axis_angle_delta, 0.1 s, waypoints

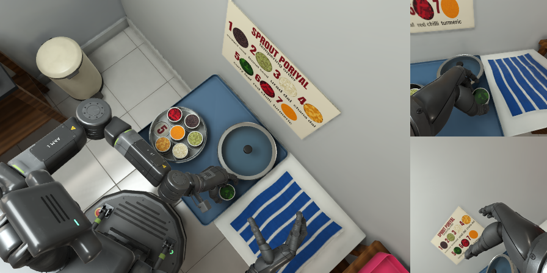R 374 -399 299, 82 56 13, 53 -82 23, 96, tips 15 -12 123, 21 106 124, 4 106 125, -13 107 122, -28 104 102. L 400 -274 84, -15 -53 -83, -96 26 0, 41, tips 15 -8 124, 15 -85 125, 7 -43 74, -10 -40 66, -21 -39 59. Camera 322 -226 1064, 21 10 -97, 46 -89 1

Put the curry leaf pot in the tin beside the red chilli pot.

right position: 0.0 0.0 0.0
left position: 0.0 0.1 -2.6; rotation: -0.56 -0.02 0.83 0.1; gripper: 4.4; thumb: 0.0 0.2 0.0; index: 0.0 -0.2 0.0; middle: 0.0 0.0 -0.1; little: 0.1 0.0 -0.1
